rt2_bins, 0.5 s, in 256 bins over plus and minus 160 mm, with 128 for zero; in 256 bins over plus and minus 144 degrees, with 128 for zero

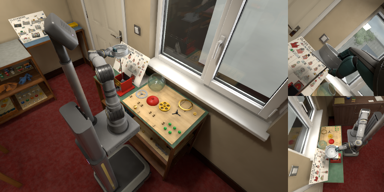R 352 394 1198, 55 8 -83, 82 11 56, 15, tips 13 22 104, 18 49 106, 3 50 105. Base. Camera -232 -569 1920, 46 49 -74, 73 -68 0

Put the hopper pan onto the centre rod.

0 127 128 124 128 128 128 255 128 128 128 128 128 128 128 128 128 128 128 128
